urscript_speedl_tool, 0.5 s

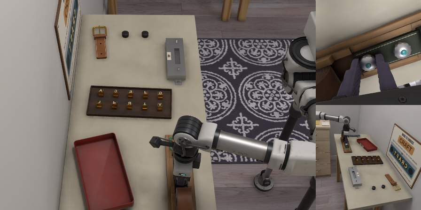R 102 1166 680, -1 100 0, 13 0 99, 25. Camera 1990, 2 78 63, 100 -3 0

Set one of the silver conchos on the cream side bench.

speedl(in_tool([0.002, 0.000, -0.001, 0.00, -0.01, -2.18]), a=5)
rq_move(206)
